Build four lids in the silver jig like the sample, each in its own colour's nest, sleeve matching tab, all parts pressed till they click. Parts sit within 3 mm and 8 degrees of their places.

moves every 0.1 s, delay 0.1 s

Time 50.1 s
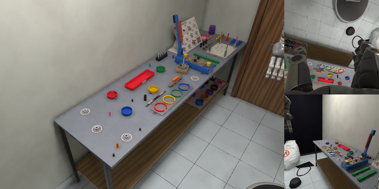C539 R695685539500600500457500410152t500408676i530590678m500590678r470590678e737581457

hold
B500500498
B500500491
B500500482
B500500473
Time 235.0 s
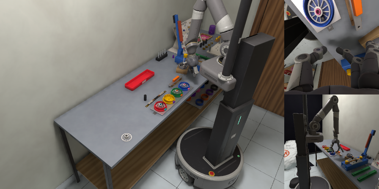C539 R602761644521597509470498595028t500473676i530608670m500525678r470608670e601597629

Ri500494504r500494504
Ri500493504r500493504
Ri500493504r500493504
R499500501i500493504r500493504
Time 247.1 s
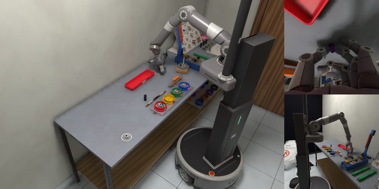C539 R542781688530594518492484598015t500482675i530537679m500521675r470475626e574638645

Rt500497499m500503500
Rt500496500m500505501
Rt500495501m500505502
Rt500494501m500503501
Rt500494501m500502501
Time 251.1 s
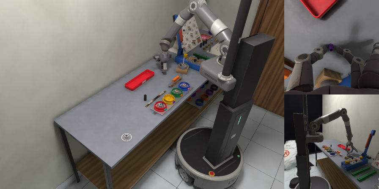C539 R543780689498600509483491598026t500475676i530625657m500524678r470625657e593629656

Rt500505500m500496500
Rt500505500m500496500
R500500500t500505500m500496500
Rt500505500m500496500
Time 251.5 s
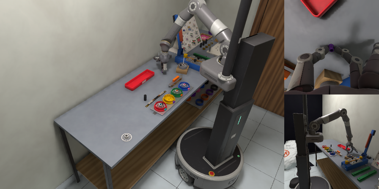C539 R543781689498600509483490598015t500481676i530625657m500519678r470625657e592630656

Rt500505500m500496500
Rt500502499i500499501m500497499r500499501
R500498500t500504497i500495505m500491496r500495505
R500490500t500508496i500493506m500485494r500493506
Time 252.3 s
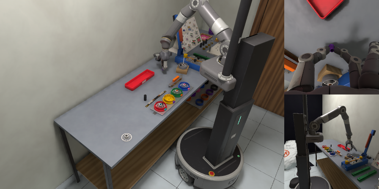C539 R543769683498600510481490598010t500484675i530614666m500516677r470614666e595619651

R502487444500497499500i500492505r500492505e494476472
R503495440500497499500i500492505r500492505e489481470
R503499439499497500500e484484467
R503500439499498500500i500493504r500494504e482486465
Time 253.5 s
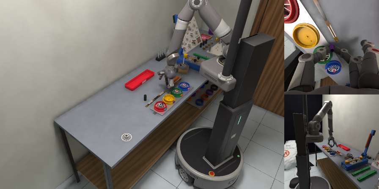C539 R547766602497600509469490595009t500484675i530595676m500516677r470600674e577602596

R503504451
R502508465500498500500
R501510479
R500507492
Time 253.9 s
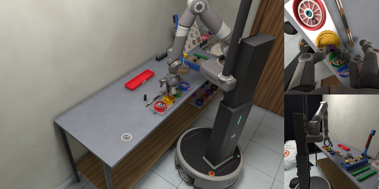C539 R548769585497600509466490594009t500484675i530594676m500516677r470599675e574604581

R501502498
hold
hold
hold
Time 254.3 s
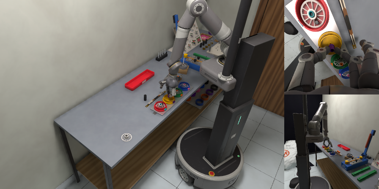C539 R548770585497600509466490594009t500484675i530594676m500516677r470599675e574605581

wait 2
R500506499
R500512499499500499500
R500511499
R500507500
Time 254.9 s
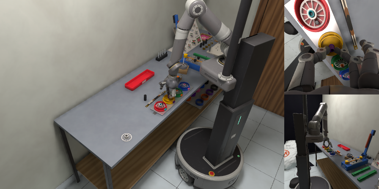C539 R548773585498600508466491594009t500484675i530595676m500516677r470599675e571608580

R501505500
R501504500
R500503500
hold
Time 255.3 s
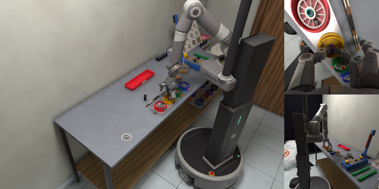C539 R548775585498600508466492594009t500484675i530595676m500516677r470599675e570610579

hold
hold
Rt500504499m500493498
Rt500499500m500499500
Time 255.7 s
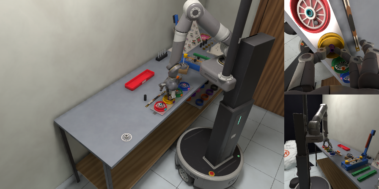C539 R548775584498600508466491594010t500483675i530595676m500517677r470599675e570610579

Rt500498500m500501500
Rt500497500m500503500
hold
Rt500498500i500502499r500502499
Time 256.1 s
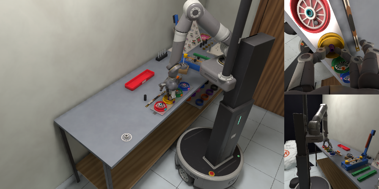C539 R548775584498600508466491594015t500481676i530595676m500519678r470599675e570610579

Rt500497500i500511495r500509494
Ri500516491r500515491
R500497500i500521488r500516490
R500491500i500519487r500515489
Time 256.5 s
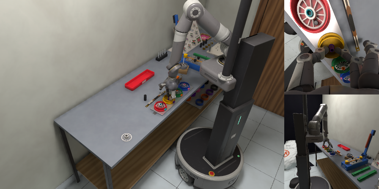C539 R548775584498600508466491594018t500478676i530609668m500520678r470613667e570609579

R500488501t500499500i500514490
R499488502i500508494m500501500
R499491502r500508493
hold
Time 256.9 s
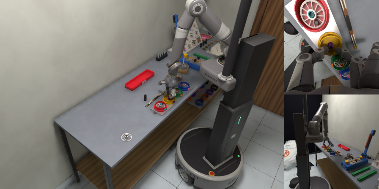C539 R548770585497600508466491594020t500477676i530624658m500520678r470619662e573605582

R500499500i500501499r500505496
Ri500503497r500502498
Ri500503497
Rt500505500i500502498m500495500r500501499
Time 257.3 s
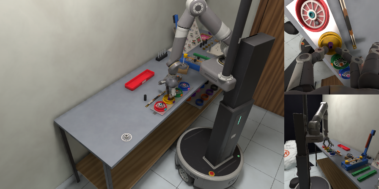C539 R548770585498600508466491594020t500477676i530623659m500521678r470624658e574605583

R500501500
Rt500505500
R500501500t500505500m500495500
Rt500505500m500495500
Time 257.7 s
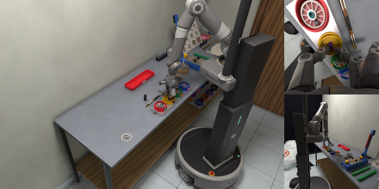C539 R548770585498600508466492594010t500482676i530622660m500516678r470624657e573605583

Rt500505500m500495500
Rt500505500m500495500
Rt500505500m500495500
R500501500t500501500m500499500
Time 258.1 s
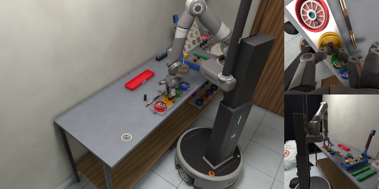C539 R548770585498600508466492594000t500488676i530622660m500510678r470625657e573605583

R500505500t500508496i500501499m500487494r500497502
R501508500t500519490i500498501m500471484r500494505
R502510500t500529483i500495504m500458471r500493506
R502512500t500530482i500491507m500455468r500492506
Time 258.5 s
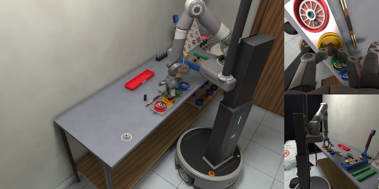C539 R548772585497600508466492594000t500491674i530616664m500508677r470620661e572607581

R502515501i500493505r500492506
R503517501t500528484r500492506
Ri500498501r500492505
Rr500492505
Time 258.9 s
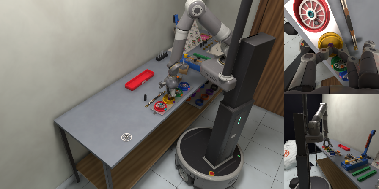C539 R548772585496600508466491594000t500492673i530606672m500509677r470610668e571607580

Rr500492505
Rr500492505
Rr500492504
hold
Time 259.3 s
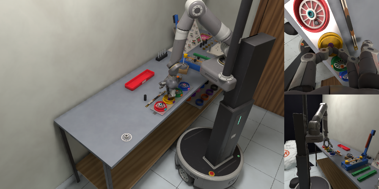C539 R548772585496600508466491594000t500492673i530603673m500509677r470601674e571607580

R502514501t500524487i500504498m500459473r500499500
R501509501t500507495i500513491m500480488r500512493
R500502501t500486501i500519486m500508499r500519488
R500495500t500478502i500514489m500519501r500516490e503496506
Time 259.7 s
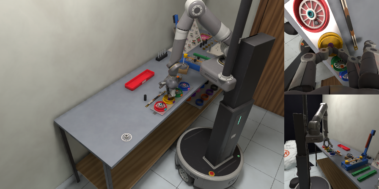C539 R548772585497600508466492594000t500490673i530613667m500508676r470608669e572607581

R500484500500501500500t500480503r500515489e511487511
R500473501500504501500i500506494r500510492e520479515
R499469512500509502500r500508493e525477521
R498470530499514502500e526479529
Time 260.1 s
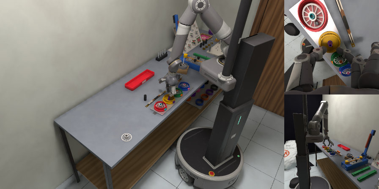C539 R548764586497600508471491595031t500472676i530622659m500526678r470621659e577602585

R498478546499518503500e523485534
R497488555499519503500i500501500e515493534
R497495559499519503500e509499532
R495499560500520504500e506502530
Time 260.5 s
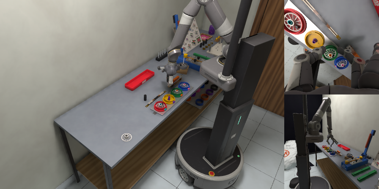C539 R546755610494599508502492600034t500470676i530626656m500527678r470624657e588595603

R496501560501520504500
R497500561501520504500
R497500560501520504500
R496500560502520503500
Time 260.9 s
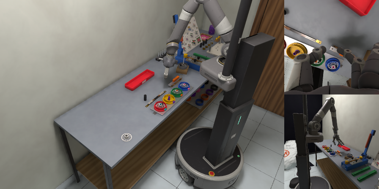C539 R544755637491599511533493594034t500470676i530625657m500527678r470624656e590597616

R496500560502520503500
R497500559502520504500
R496500560503519504500
R496500560503519503500
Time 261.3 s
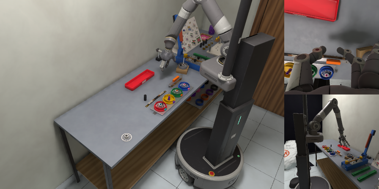C539 R542755664490598516560493579034t500470676i530625657m500527678r470624656e590602626

R496500559503520503500e498514520
R496500559503520503500
R497500560503520502500
R496500559504520502500
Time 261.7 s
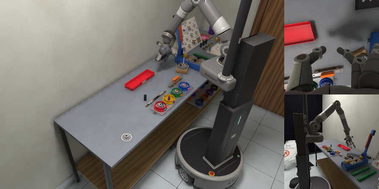C539 R540755691493597522582493556034t500470676i530625657m500527678r470624656e589609635

R495500559504520502500
R495500559504519502500
R496501560505519502500
R495501560505520501500e488533518
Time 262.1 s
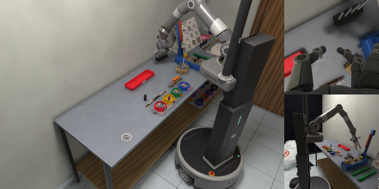C539 R538755715498596528595493532034t500470676i530625657m500527678r470624656e585617640

R495501556504519501500e489536519
R496503552504517501500e489537516
R496506541504513501500e491535513
R497509526503509500500
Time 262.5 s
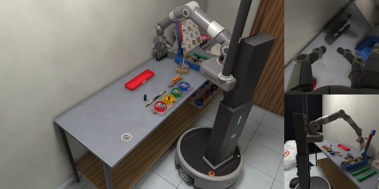C539 R536757741506594533600493502034t500470676i530625657m500527678r470624656e579637650

R499509513502505500500
R500504505
hold
hold
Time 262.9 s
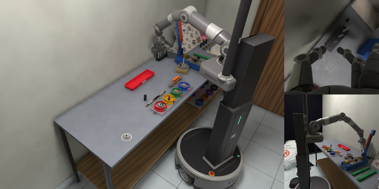C539 R536759744507594534600493497034t500470676i530625657m500527678r470624656e578642651

hold
hold
R500500500
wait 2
R499510500t500504500m500497500
R499521499t500505500m500496500
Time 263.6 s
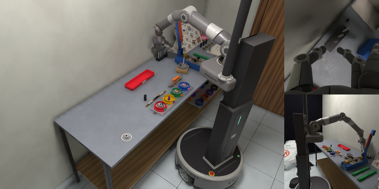C539 R536761744507594534600493497033t500471676i530625657m500527678r470624656e578643652

R499527499m500496500
R499525501t500505500m500496500
R500521500t500505500m500496500
R501515500t500505500m500496500
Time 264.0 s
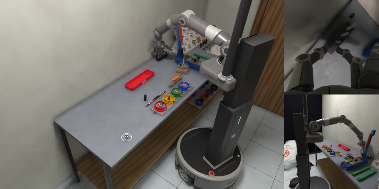C539 R536772744507594534600493497022t500477676i530625657m500522678r470624656e576651653

R500508500t500505500m500496500
R500504500t500505500m500496500
Rt500505500m500496500
Rt500505500m500496500
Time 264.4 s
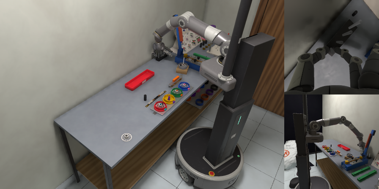C539 R535774744507594534600493497012t500482676i530625657m500518678r470624656e576653653

Rt500505500m500496500
Rt500505500m500496500
Rt500505500m500496500
Rt500502499m500496499r500500501
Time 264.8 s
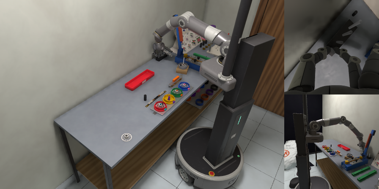C539 R535774744507594534600493497006t500486676i530625657m500515678r470624656e576653653

Rt500505497i500497503m500491496r500498502
R500500499t500508496i500492507m500485493r500493506
R499500498i500491507r500491507
R498500498t500509496i500491507m500486494r500490507
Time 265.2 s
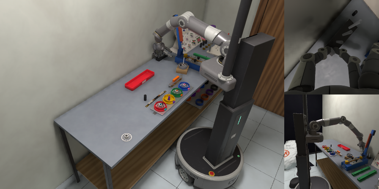C539 R535774744507594534600493497004t500487675i530621661m500514677r470618663e576653653

R498500497i500492506r500494504
R498500497i500492505r500497502
R497500497i500492505
Ri500492505r500503498
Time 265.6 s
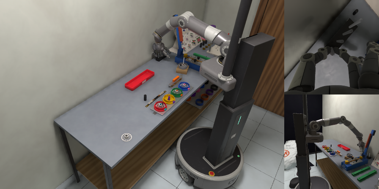C539 R534774743507594534600493497003t500487675i530608669m500514677r470605672e575653652

Ri500492505
Ri500492504
hold
hold
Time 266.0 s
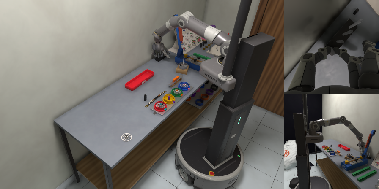C539 R534774743507594534600493497003t500487675i530599674m500514677r470604673e575653652

R498500498i500496502
R497500496
R496499494
R494499493
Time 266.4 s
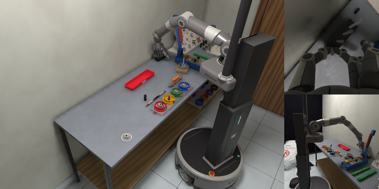C539 R533774741507594534600493497003t500487675i530596676m500514677r470605673e574652651

R494500493
R495500493
R495500493
R495500494
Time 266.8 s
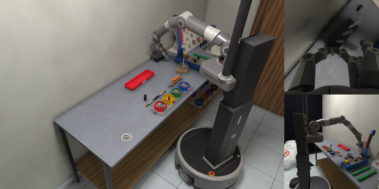C539 R531774738507594534600493497003t500487675i530595676m500514677r470605672e572652649

R496500495
R496500496
hold
R499500500
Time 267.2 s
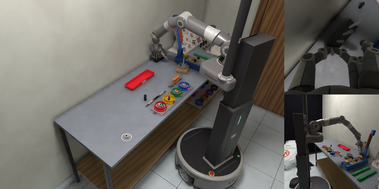C539 R529774737507594534600493497003t500487675i530595676m500514677r470605672e571652648

R500500502
R500500503
hold
hold
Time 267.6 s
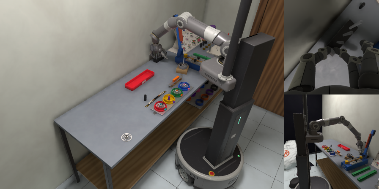C539 R529774737507594534600493497003t500487675i530595676m500514677r470605672e572652649

hold
hold
hold
R501489501
R501478500
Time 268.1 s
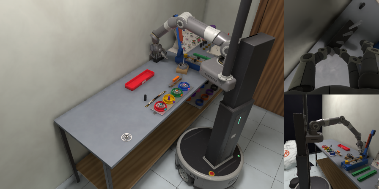C539 R529774737507594534600493497003t500487675i530595676m500514677r470605672e572651649

R503473495500494500500
R506473489500486500500
R512477480500478500500e522452497
R516482470500473500500e529450498
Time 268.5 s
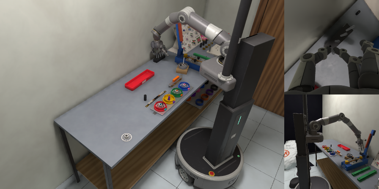C539 R531762734502594535599493513003t500487675i530595676m500514677r470605672e578634647

R519488464499471500500
R520494462499470500500
R520498461499469500500
R520500461499469500500
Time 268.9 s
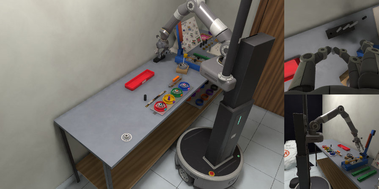C539 R539758718486593533583493555003t500487675i530595676m500514677r470605672e592617646

R520500461499469500500
R520500462499469500500
R521501462499469500500
R521501462499469500500
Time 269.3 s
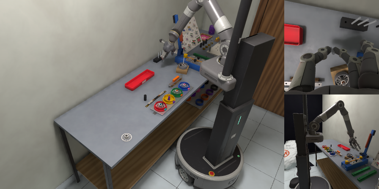C539 R548757700473593523547492588003t500487675i530595676m500514677r470605672e610609651

R520501463499469500500
R519501463498469500500
R520501463498469500500
R520501464499469500500e554514519
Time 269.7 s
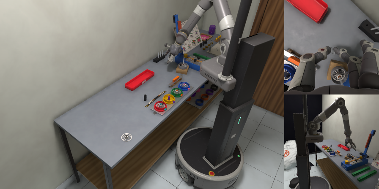C539 R556758683466594507501492600003t500487675i530595676m500514677r470605672e631609658

R519501463499469500500e551517517
R518501463499469500500e546519514
R518501463498469499500
R518501463498470499500
